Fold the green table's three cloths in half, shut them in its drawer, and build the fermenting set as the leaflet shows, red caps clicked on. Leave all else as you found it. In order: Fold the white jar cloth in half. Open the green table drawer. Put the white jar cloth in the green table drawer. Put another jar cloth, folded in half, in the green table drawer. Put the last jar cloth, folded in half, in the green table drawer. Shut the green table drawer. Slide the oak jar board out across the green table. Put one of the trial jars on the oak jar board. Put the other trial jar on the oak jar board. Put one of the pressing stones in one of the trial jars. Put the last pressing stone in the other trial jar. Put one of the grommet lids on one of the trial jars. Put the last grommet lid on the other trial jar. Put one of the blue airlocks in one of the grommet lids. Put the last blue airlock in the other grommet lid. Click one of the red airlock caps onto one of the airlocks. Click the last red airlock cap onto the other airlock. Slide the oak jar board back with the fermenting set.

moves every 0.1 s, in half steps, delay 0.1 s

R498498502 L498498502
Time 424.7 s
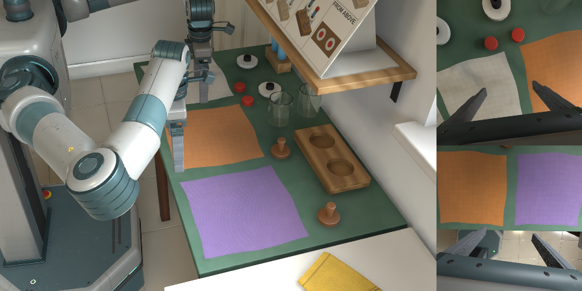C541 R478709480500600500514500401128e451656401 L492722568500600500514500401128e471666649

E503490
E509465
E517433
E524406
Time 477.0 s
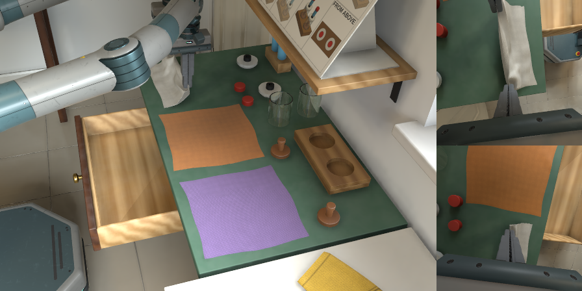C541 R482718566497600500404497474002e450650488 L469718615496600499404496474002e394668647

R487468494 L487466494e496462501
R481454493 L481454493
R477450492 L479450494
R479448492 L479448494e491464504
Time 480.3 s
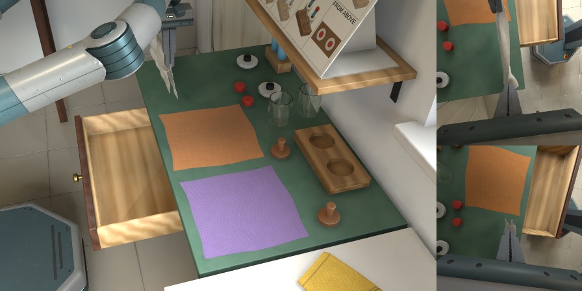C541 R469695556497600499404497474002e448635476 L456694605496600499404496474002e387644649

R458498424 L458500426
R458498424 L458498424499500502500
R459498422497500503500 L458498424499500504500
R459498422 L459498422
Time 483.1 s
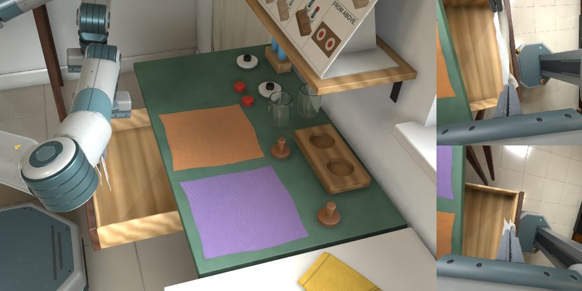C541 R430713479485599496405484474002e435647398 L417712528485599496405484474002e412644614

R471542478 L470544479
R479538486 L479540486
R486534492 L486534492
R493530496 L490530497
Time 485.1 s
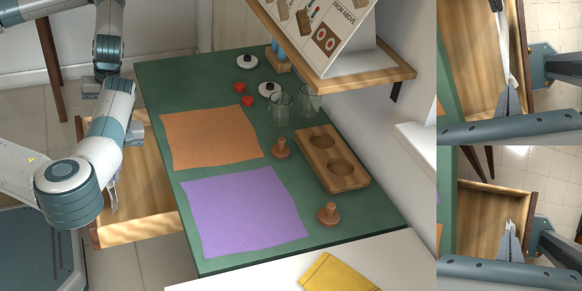C541 R437732478484599496405483474002e437658397 L423732527483599496405483474002e416658613

R531524508501500498500 L530524510
R521516506 L523518508
R512508503
hold
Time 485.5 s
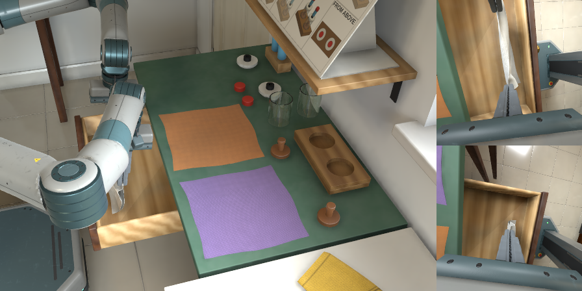C541 R441736480484599496405484474002e439660399 L428736529484599496405484474002e416660613

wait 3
R498498501
R496498505 L496500505
hold
hold
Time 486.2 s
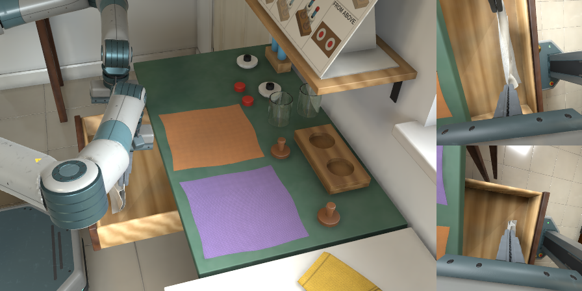C541 R442737480484599496405484474002e439660399 L428736529485599496405484474002e416661613

hold
hold
R508502502501500498500 L507502504e500498500
R515506504 L514506508501500498500
R521508506 L520510510
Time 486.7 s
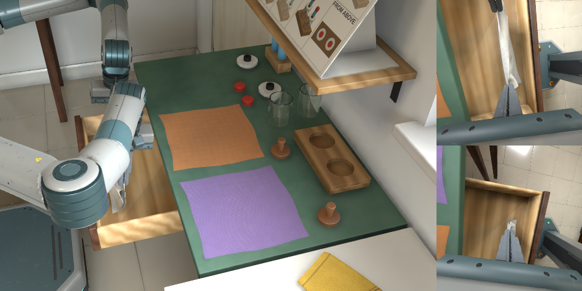C541 R442737480485599496405484474002e439660400 L428737529485599496405484474002e416661613

R523510506499500498500 L522510510
R525510507 L524510511501500498500
R525512507499500496500 L524512511
R527516507501500496500 L526518509501500496500
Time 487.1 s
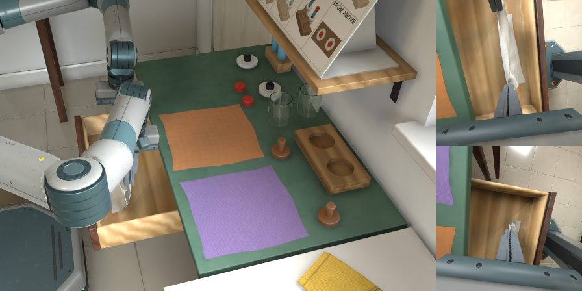C541 R446738481485599496405485474002e440661401 L432738531486599496405485474002e416661613

R529522508501500496500 L526524509
R529528508501500496500 L528528510502500494500
R530530510502500494500 L530532510
R530530510 L530532512502500494500
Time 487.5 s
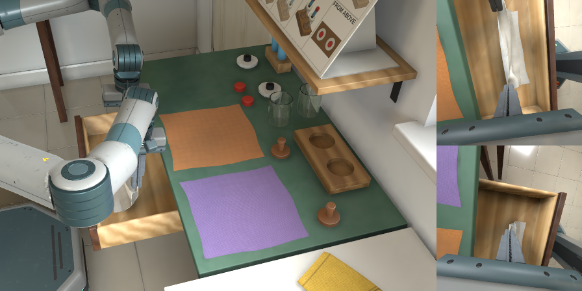C541 R451743483487599497404487474002e441664403 L437743532487599497404487474002e416664613

R529530508500500494500 L530532510
R525530507 L525530509502500494500
R521528506502500494500e506508510 L521528508
R519526505e506508510 L519526507502500494500
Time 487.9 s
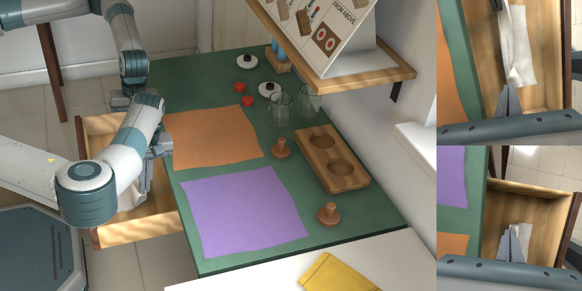C541 R456748484490599497404489474002e443666405 L442748533490599497404489474002e417668613

R517524505502500494500 L517524507
R517524505 L517524507502500494500
R515524504499500496500 L514524508
R511518505 L509518506
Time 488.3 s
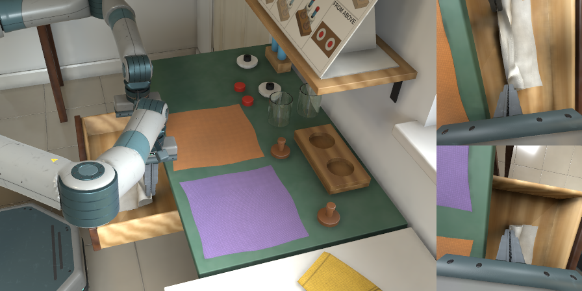C541 R458752485492600498404492474002e443667405 L445751534492600498404492474002e417669612

hold
R501502502501500498500 L501502502
hold
R498498499
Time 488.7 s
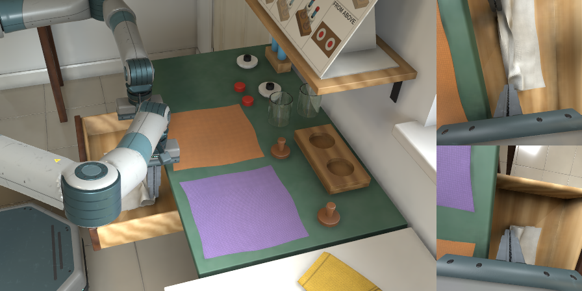C541 R460754485493600498404493474002e444668407 L446754535493600498404493473002e417671612

hold
R498498499500500500510 L498498501501500498509
R496498499501500498509
R496496501501500498512 L496498501501500498511
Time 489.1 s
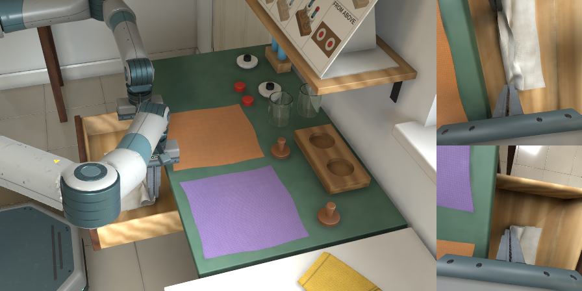C541 R460754485493600498404493474010e443668406 L446754535493600498404493473011e417671612

R494496500501500496500 L494496500501500498500
R494494500 L494496500501500496500e501490498
R494488500501500496500 L494490500
R494482500501498496500 L492482498501500496500
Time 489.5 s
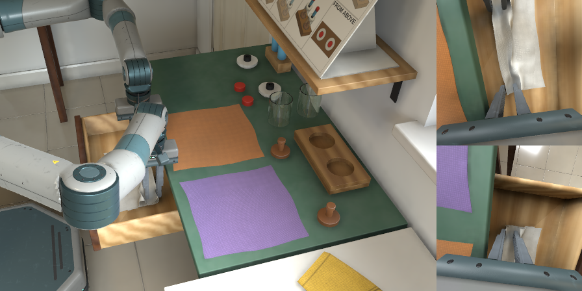C541 R459754485494600499404494474022e443668405 L446754535494600499404494473022e417670612

R492476500501498496500 L492476498501500496500
R492474498501500496500 L492474500501500496500
R492474498501500496500 L494472500502500494500
R492474500501500496500 L492474500
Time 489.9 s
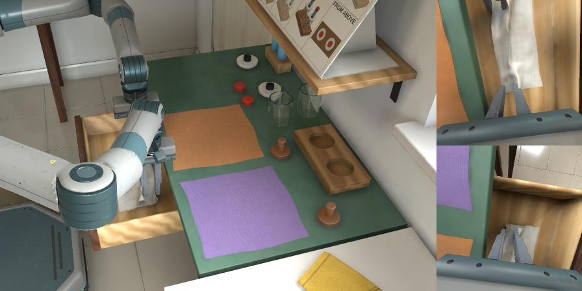C541 R459751485497600500404497473022e442667404 L445751534497600499404496473022e417667612

R494472500502500494500 L492474498502500494500
R494474500 L494474500
R494480500
R496488501 L496488501
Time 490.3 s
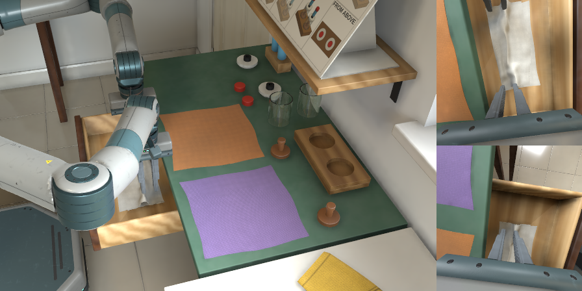C541 R458747484499600500404499474022e441665402 L444747534499600500404499473022e416664613

hold
hold
hold
hold
R478500496497500503500 L481500493499500504500
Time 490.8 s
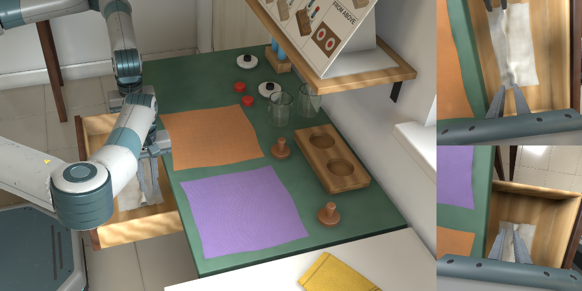C541 R458746484500600501404500474022e441664402 L444746534500600500404500473022e416663613

R461502491496500505500 L462502486498500506500
R445504489497500510500 L447504481497500510500
R439504488497500512500 L441504480497500512500
R437506487497500512500 L439506479497500512500
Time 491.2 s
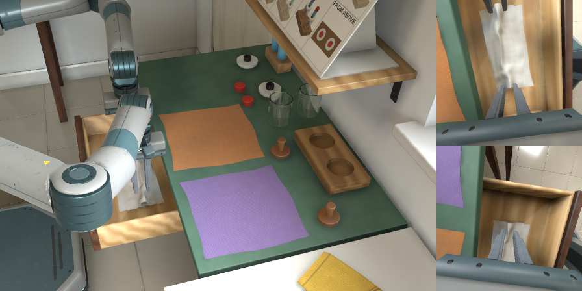C541 R452746483496600499404496474022e441665401 L439746532496600499404496473022e416664612

R439506488497500512500 L442508478497500512500e504514493
R453514491 L453514483e504516493
R467522493498500506500 L468522489498500506500e502516494
R478530496e501512498 L479530494
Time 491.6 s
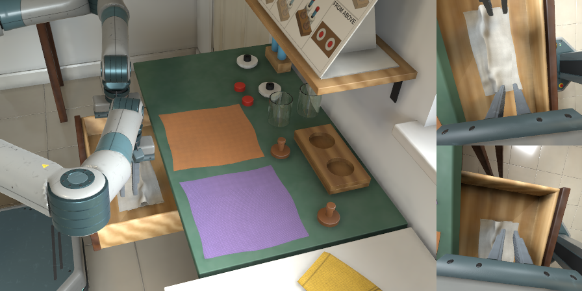C541 R443748481491600498404491474022e440666400 L430748528491600498404491473022e417666611

R484532498 L485532494
R486530498 L487530494
R484530498 L485532496
R490522499 L488522497
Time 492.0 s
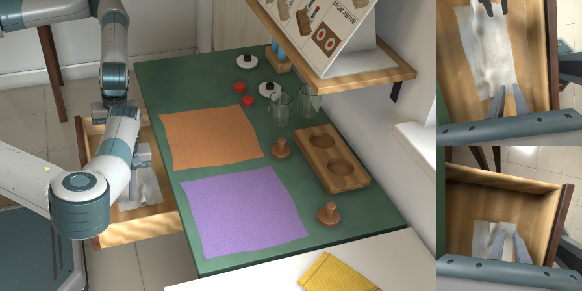C541 R441754480490599497404489474022e440668400 L428753527490599498404489473022e417668610

L494512498
hold
hold
hold
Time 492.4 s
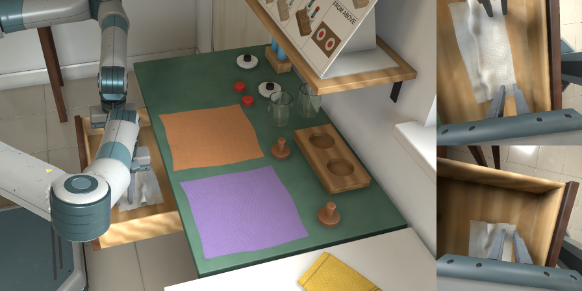C541 R440756480490599497404489474022e440670400 L427756527490599498404490473022e418670610

R498500499 L498500501
R498502499 L498502501
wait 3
R498500501 L498502501
R498502501
hold
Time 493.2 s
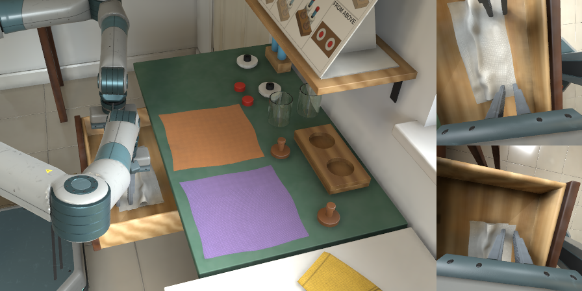C541 R440756480490599497404490474022e440670400 L427756527490599498404490473022e418671610

hold
R494502500 L494502500
R490502499 L487502501
R486502498 L484502500
R484502498 L482502499
R484502498 L482502499
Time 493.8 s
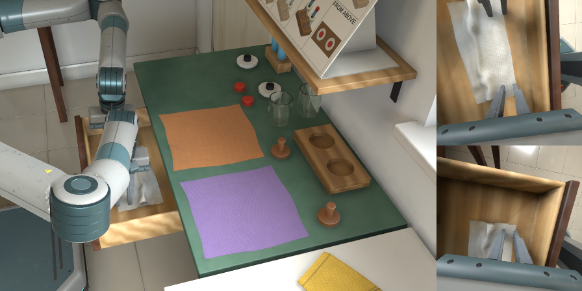C541 R439756480490599498404490474022e440670400 L426756527490599498404490473022e418671610

R484502498 L481502501
R484502498 L481502501
R484502498 L481502501
hold
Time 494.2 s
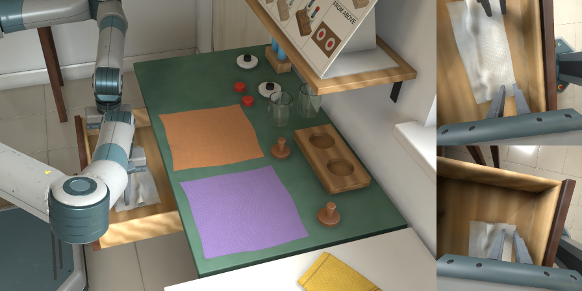C541 R437756480491600498404490474022e439670399 L424756527490600498404490473022e418671610

hold
L494502500
hold
hold
R498488499500500500500 L498488501500500500500
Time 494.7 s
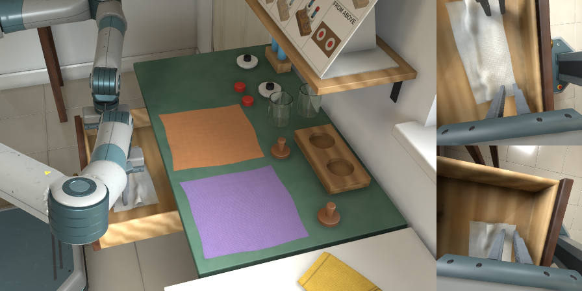C541 R437756480490600498404490474022e439670399 L422756527490600498404490473022e418671610

R500476500501500498500 L501476504501500498500
R504464501501500496500 L505464505502500494500
R508458502502500494512 L509460506502500494510
R521468506502500492500 L519470507502500492500
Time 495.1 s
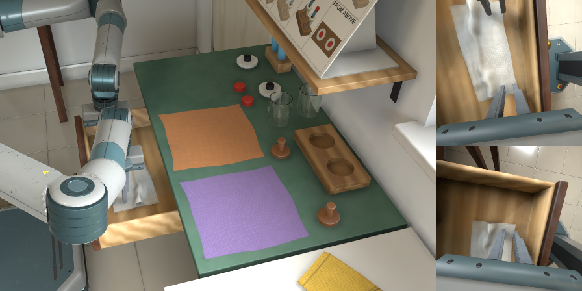C541 R437753479491600498404491474023e439669398 L423753527492600498404492473023e417669611

R535480509502500492512 L530482510502500492511
R544492512502500492500e506492510 L538492512502500492500
R548496515502500492513 L542498514502500492510
R550498516500500492500 L543498516502500492500
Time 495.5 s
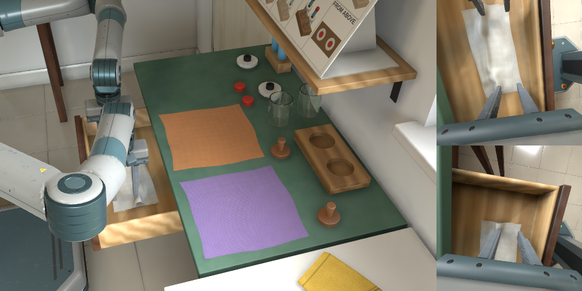C541 R443750481495600499404495474058e439667398 L428750529496600499404496473053e417666611

R548498515503500490500 L541500515502500492500
R534508511 L530508510
R517520507501500496500 L517520507
R505530504 L506530502
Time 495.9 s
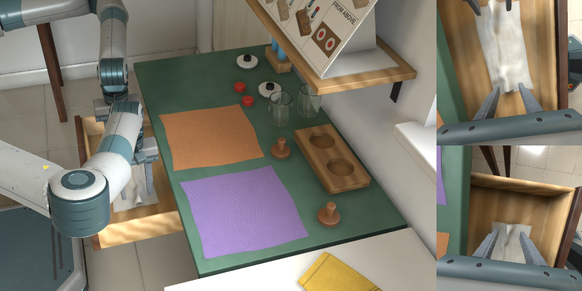C541 R450751483499600500404500473059e440667400 L434751531499600500404499473053e417666611

R499532502 L499532502
R498526499 L498526501
R500516500 L498518501
R500510500 L498512501
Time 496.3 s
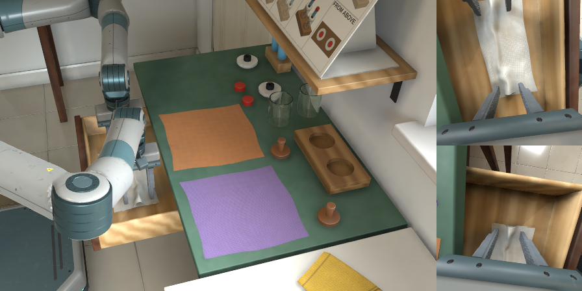C541 R450756483500600500404500473059e440670401 L435756531499600500404499473053e417669611

R498508501 L498508499
hold
R498502501
L498504501
hold
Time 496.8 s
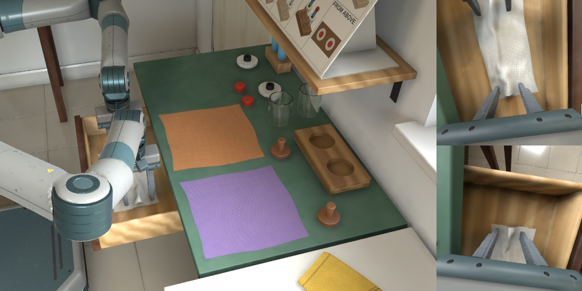C541 R450757483500600500404500474058e440670401 L435757531500600501404500473053e417670611

hold
hold
R498502501500500500503 L498502501498500499506
hold
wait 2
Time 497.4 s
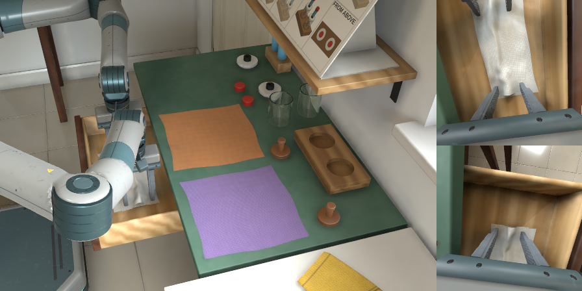C541 R450757483500600500404500474061e441671401 L434757531500600500404500473058e417670611

R498502501500500500505 L498502501500500500506
hold
hold
hold
R498502501500500500504 L499502502500500500506
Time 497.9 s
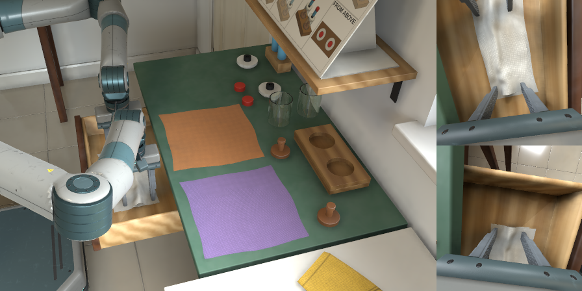C541 R450757483500600500404500474066e441671401 L434757531500600500404500473064e417670611

hold
hold
hold
R498502501500500500505 L498502499500500500507
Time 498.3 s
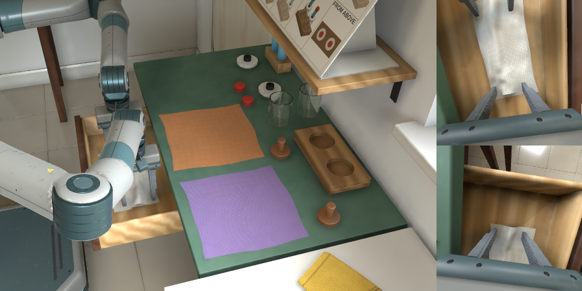C541 R450757483500600500404500474069e441671401 L434757531500600500404500473070e417670611

hold
hold
hold
R500502500500500500504 L499502502500500500505
hold
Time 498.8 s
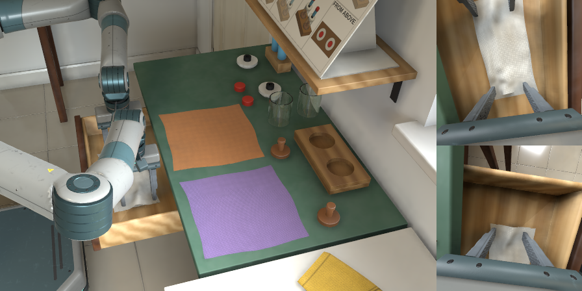C541 R450757483500600500404500474077e441671401 L434757531500600500404500473081e417670611

hold
hold
R498502499500500500503 L496502501500500500505
R496502499500500500506 L493502502500500500509
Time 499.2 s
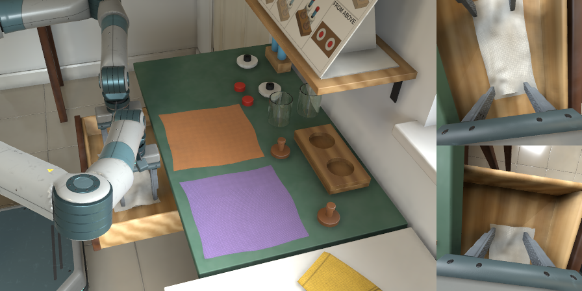C541 R450757483500600500404500474079e441671401 L435757531500600500404500473085e417670611

L491502502
R494502498 L491502502500500500504
L491502502e500498500
R494502498 L491502502e500498500
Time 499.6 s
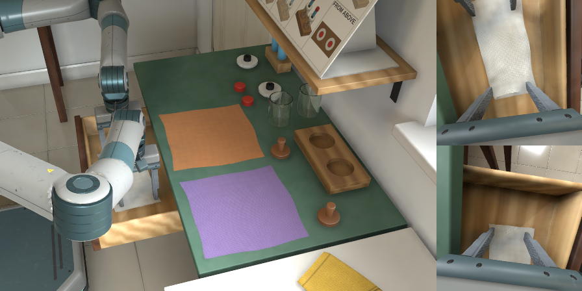C541 R450757483500600500404500474083e440671401 L434757531500600500404500473093e417670611

Le500500500
R496500499500500500503
R496492499500500500503 L496492501
R498482499 L496482501
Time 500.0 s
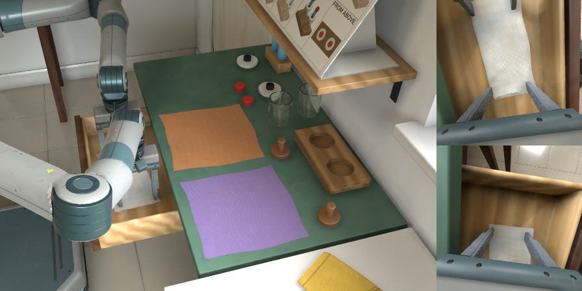C541 R449757483500600500404500474085e440670401 L433757531500600500404500473093e417670611

R498472501500500500497 L496472501
R498466501 L496466501
R496466501e499478498 L498466501
R498468499 L499468502
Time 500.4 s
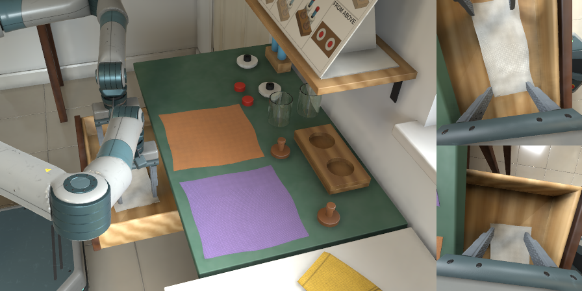C541 R449753482500600500404500474083e440669400 L433753531500600500404500473093e417668612

R498476501 L499478502
L498486501
R498492501500500500503
hold
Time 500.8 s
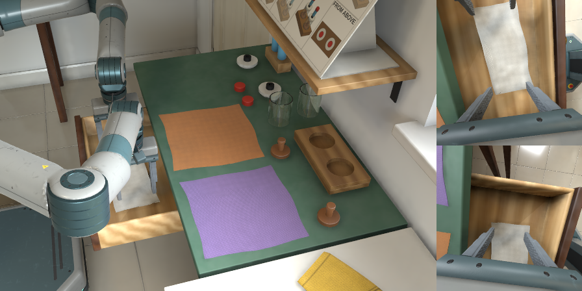C541 R449750482500600500404500474083e440666400 L433750531500600500404500473093e417665612

hold
hold
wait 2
R503474503501500498491 L505474504498500499489
R510450503501500498482 L513450506498500499478
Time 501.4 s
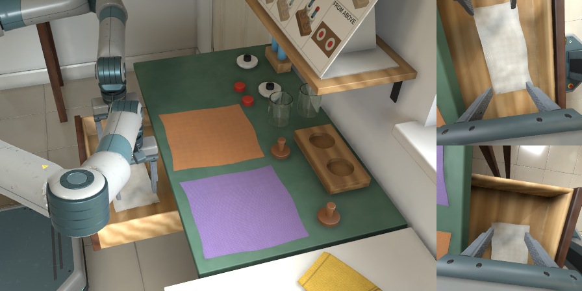C541 R449749482499600500404500474083e440666400 L433749531499600500404500473091e417665612

R514430504 L519430507
R514424504500500500493 L519424505500502500489e494450500
R514420504 L521422506
R518422503498500499489 L525422507500500500490
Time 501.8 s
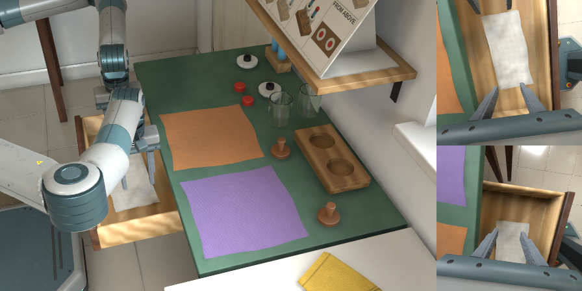C541 R452738483500600501404500474061e439661399 L437738532500600500403500474060e415657613

R533428507 L539428511
R551438512498500499490e509466521 L555438517500500500490
R564444517 L571446521
R574450518 L581452522
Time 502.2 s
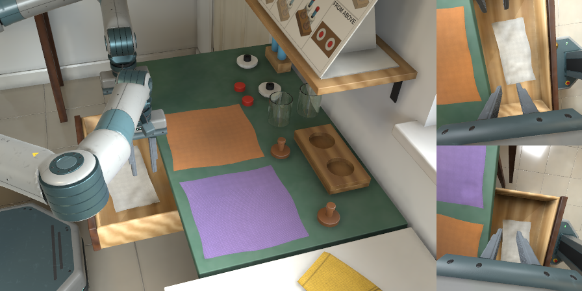C541 R457728484500600500404500474040e439657401 L443728533500600500404499474040e415653613

R583464521500500500500 L591466525
R593480523 L598480527501500498500
R601492525 L606492529
R607498527 L610498530e516514465
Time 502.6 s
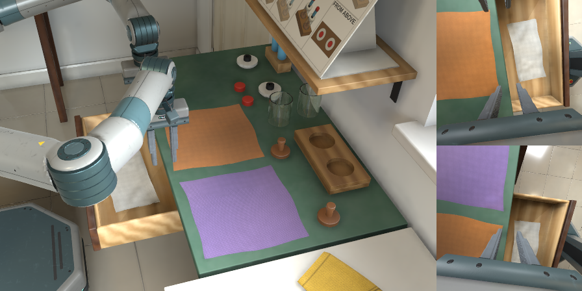C541 R471723487499600500404499474040e442654406 L458723537499600500404499474040e415652611

R607500527 L611500532e518514457
R609500528 L609500532e517512453
R607500525 L611500532
R605500526 L606500531
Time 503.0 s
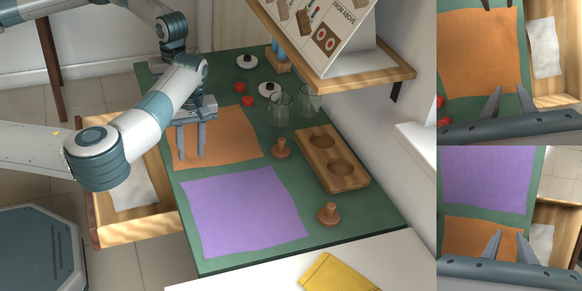C541 R491723492499600500404499474040e448655419 L478723542499600500404499474040e418654603

R583504521 L586506526
R558510516 L559512518
R539514511e511508534 L540516513
R528514510 L530514510
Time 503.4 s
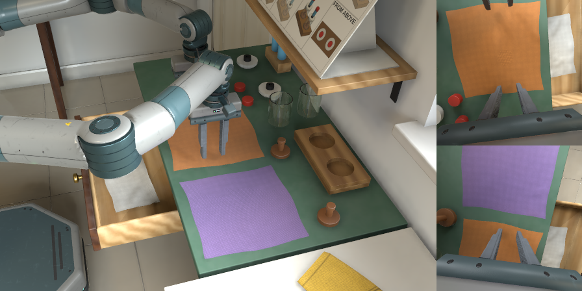C541 R502725495499600500404499474040e451656427 L490725546499600500404499474040e421657596

R519510507 L521510508
hold
L501502502
hold
